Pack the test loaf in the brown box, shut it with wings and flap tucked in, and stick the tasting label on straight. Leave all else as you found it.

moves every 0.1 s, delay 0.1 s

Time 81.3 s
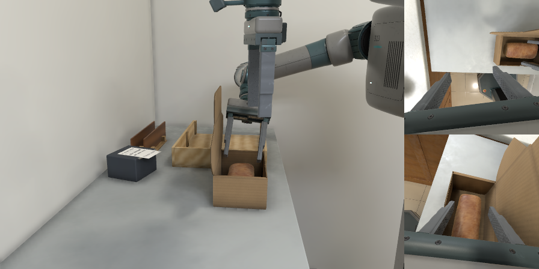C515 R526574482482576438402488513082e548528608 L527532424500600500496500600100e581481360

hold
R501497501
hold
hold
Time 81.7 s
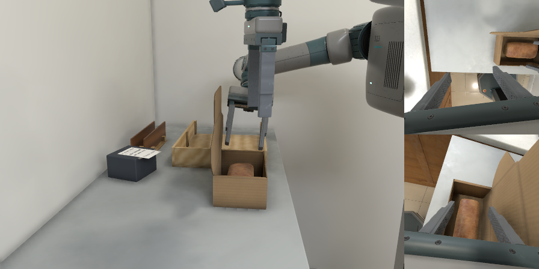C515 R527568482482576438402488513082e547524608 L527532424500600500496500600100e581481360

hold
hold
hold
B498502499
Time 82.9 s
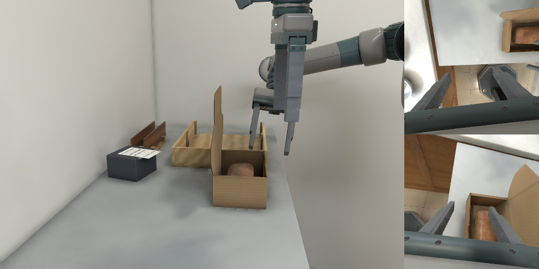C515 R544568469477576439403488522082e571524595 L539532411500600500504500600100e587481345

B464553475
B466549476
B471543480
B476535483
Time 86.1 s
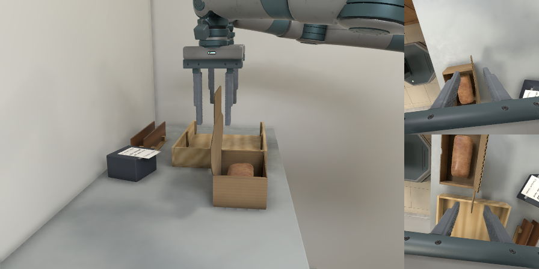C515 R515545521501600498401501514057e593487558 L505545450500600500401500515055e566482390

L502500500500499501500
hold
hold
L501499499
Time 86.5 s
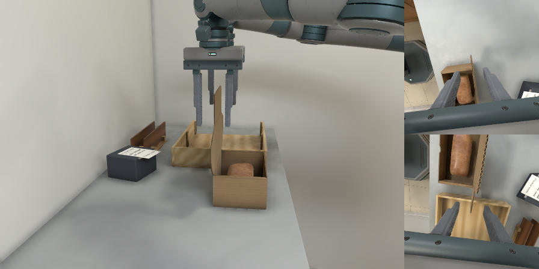C515 R515546522500600500401500514057e592487557 L505546451500600500401500513055e566482390

hold
hold
R501499499
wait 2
R501517500 L501517501
R500533501 L500533501
R500539501 L500539501
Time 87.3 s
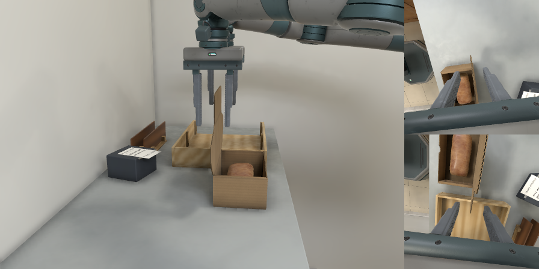C515 R514546521500600500401500514057e592488557 L505546451500600500401500513055e566482390

R500530500 L500530500
R501516500 L501517500
R502507499
L503502499
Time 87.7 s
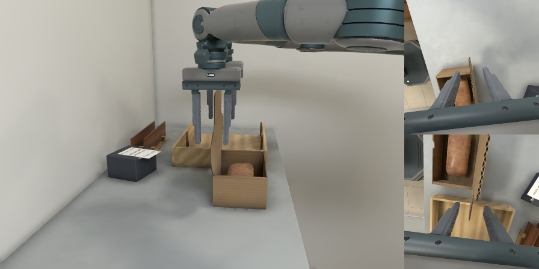C515 R514558522500600500401500514057e592494557 L504557451500600500401500513055e565488390

L502500499
hold
R501500499500499500460 L501500499500500499460
R502499500500499500460 L501499500500500499460
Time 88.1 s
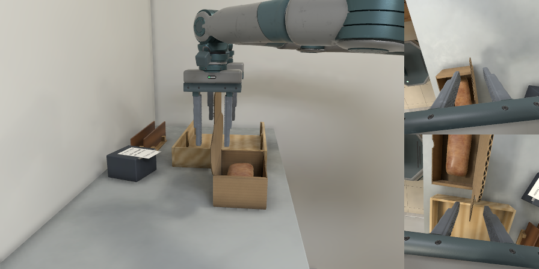C515 R514558522500600500401500514057e592494557 L505558451500600500401500513055e565489390

R502499500500500500460 L502499500500501500466
R502499500500500500476 L502498500
hold
L501499499500500500500
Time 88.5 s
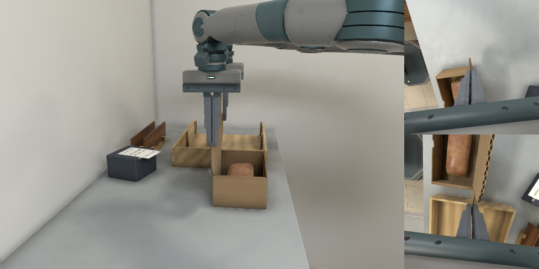C515 R514558522500600500401500513002e592495558 L505558451500600500401500514002e565489390

R502499499500501500500 L502499499500498500500
R504499498500508500500 L504499499500491500500
R507499498500516500500e500499500 L508499499500484500500
R509499497500523500500e500498501 L510499499500477500500
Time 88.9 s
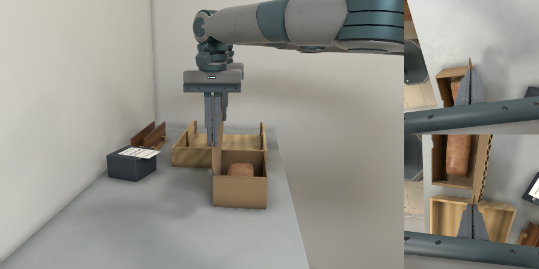C515 R514558522500600500401500517002e592495558 L505558451500600500400500509002e565489390

R510499496500526500500 L511498500500475500500
R510499495500527500500 L511499501500473500500
R510499495500527500500 L511498501500473500500
R510499494500526500500 L510498502500473500500
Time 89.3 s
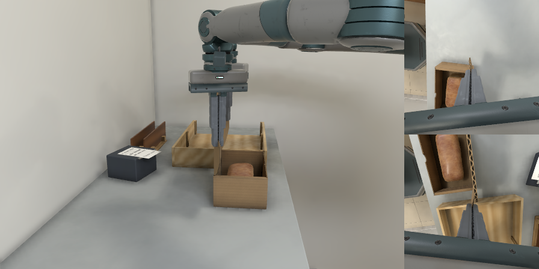C515 R517558521500600500410500544002e593494560 L508558451500600500402500482002e565488387

R509499494500526500500 L510498503500474500500
R509499493500526500500 L510499504500474500500
R508499493500527500500 L510499504500474500500
R508499492500527500500 L510499505500473500500
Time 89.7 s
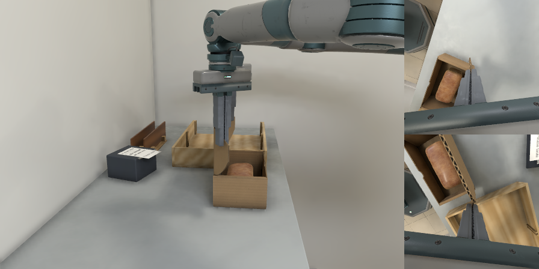C515 R520558519499600500427500568002e594494562 L511558452500600500411500454002e566487386

R507499491500527499500e498499495 L509499505500473500500
R507499491500526499500 L509499506500473500500e500497507
R506499491500526499500 L508499506500474500500
R506499491500526500500 L508498507500474500500
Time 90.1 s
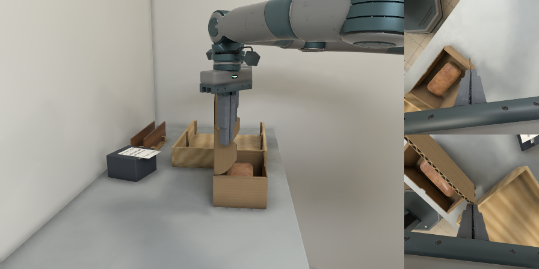C515 R522558517500600500450500587002e595494562 L513558454500600500429500430002e566487386

R505499491500526500500 L507498507500474500500
R504499490500527500500 L507499508500474500500
R503499490500527500500 L506499508500474500500
R503499490500527500500 L506499508500473500500
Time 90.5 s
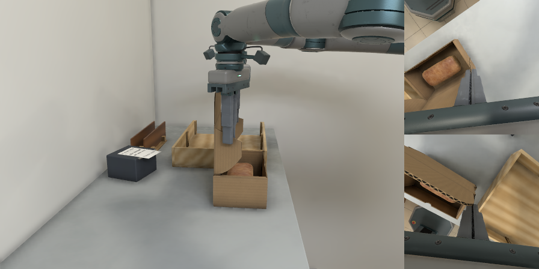C515 R523558514499600500477500597002e594494562 L515558456500600500452500412002e566485387

R502499490500526500500 L505499508500473500500
R501499490500526500500 L504498509500474500500
R502499491500525501500e495499492 L504499508501475501500
R506502493500518507500e504498507 L507502505502482507500
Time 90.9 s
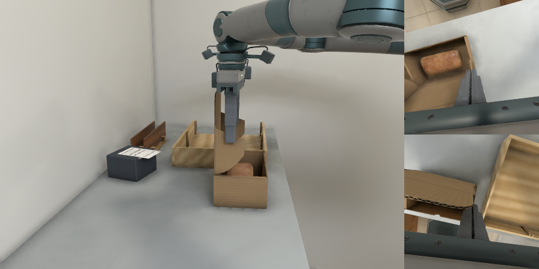C515 R523558511500600500507500600002e593494560 L516558459500600500480500402002e566485389

R512505495502510515500e513500523 L512505501503490515500e502493476
R517508496503504520500e519505532 L517508498503496521500
R519510497503501523500e521507534 L518510497503499523500
R518512497503500523500 L518512497503500523500
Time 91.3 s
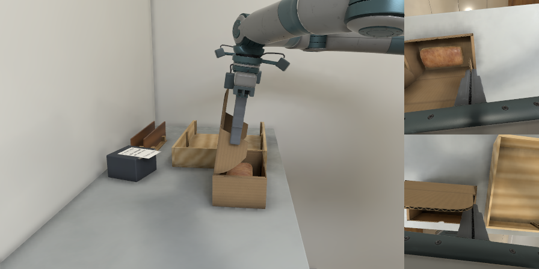C515 R526560509484599503519501598002e597494566 L519560460484599502493501400002e566482383

R517513498503500523500 L516512496503500523500
R516514498503499522500 L516514496503501523500
R515516498504498522500 L515516496503502523500
R514516499505497523500 L514516496502502524500
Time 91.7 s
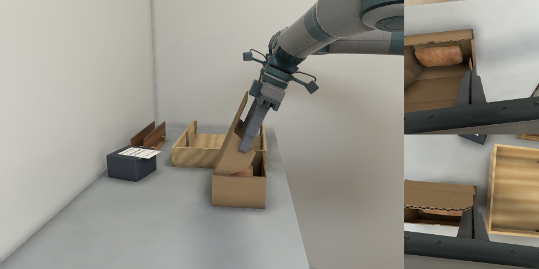C515 R531565509459591506518502598002e603497576 L524564459459591505491502400002e568481375

R513517499505497523500 L513517496502503524500
R512517499505498523500 L512517497502502523500e497521505
R510518499504499523500e508531506 L510518498503501523500
R509518499504500523500 L508519498503500524500
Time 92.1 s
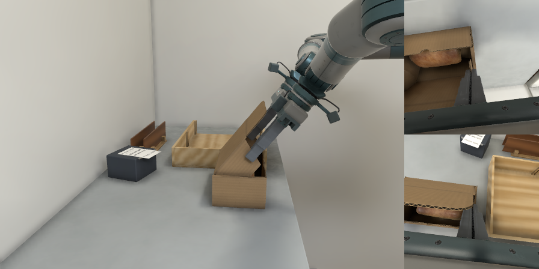C515 R535570508436576509514501599002e608505581 L528570458436577508488501401002e567485374

R507517498503500522500 L507517499503500523500
R506512498502500516500 L506513499503500516500
hold
R502501499
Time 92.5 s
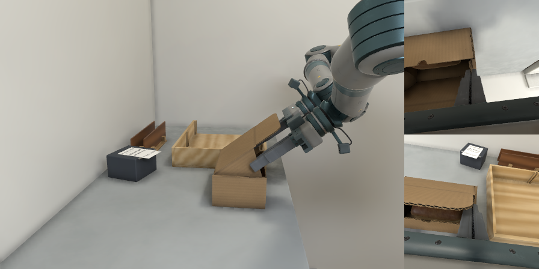C515 R537576508420560511514501599002e610516581 L530575458421560511487501401002e566495377

hold
hold
hold
R501499499500500500532 L501500499500500500532
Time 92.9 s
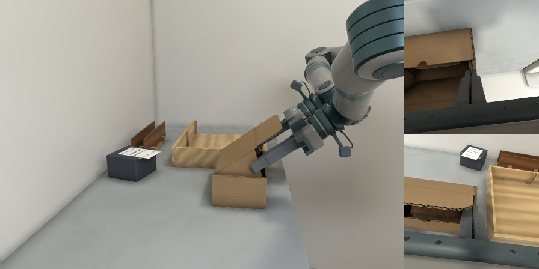C515 R537576508420559511514501599002e610517581 L530575458420559511488502401002e566497378

hold
hold
hold
R506496498496501500500 L506495498503499498500
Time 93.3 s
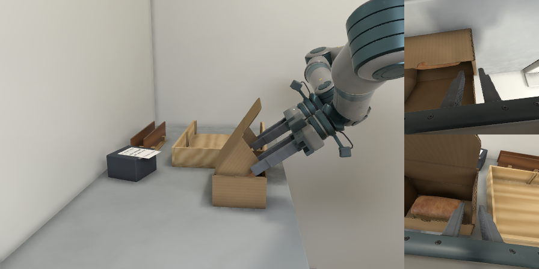C515 R537576508420559511514501599034e610517581 L530576458420559511488501401034e566497378

R513491497490503499500 L514489496507496493500
R522485495483506498500 L522483491513492487500
R528479493476508496500e518497518 L526479487517488482500e508489466
R531475491472509495507e520496520 L524478482520485479508e508488458
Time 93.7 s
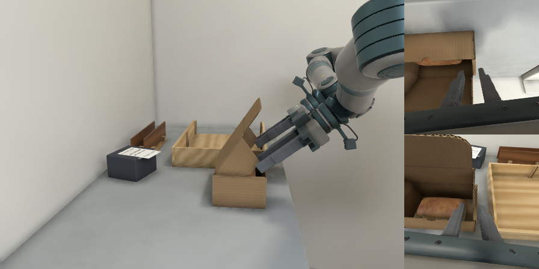C515 R541573507421561507518512598034e612518583 L534573457425565512493511401034e566496374

R531472490471510494500e520494520 L519478480520483477500
R528470488471511493512e517494517 L512481479520482476508
R525468486471512493500e513494513 L505483479518481476500
R519465485471512492507e510491510 L499486480517480476508
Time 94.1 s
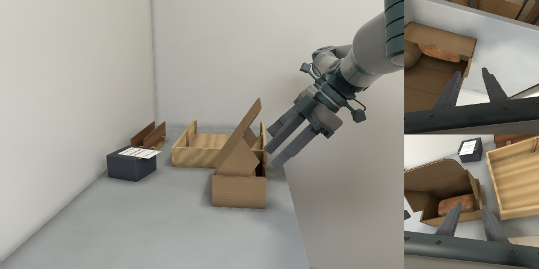C515 R550564504426567495531541586048e618516590 L540566451440579515517531407049e570492361

R514463482471512491500e506489507 L493488482516479476500
R508461482472513490507e502488505 L488492486515478476507
R502460480472513490500e498488500 L483495490514477477500
R496460479473514489507e494489498 L479500495513476477508
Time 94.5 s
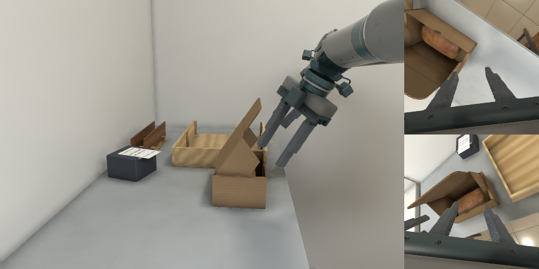C515 R555553499431570483547561564062e621513592 L538563445459589518547538421064e574491350

R490461478473514489500e491488495 L475503500512476477500
R486462478474514488507e488491492 L474507506510475477508
R482464478474514487500e487493490 L473510511509474477500
R480467479474514487500e486496487 L475513515507473478500
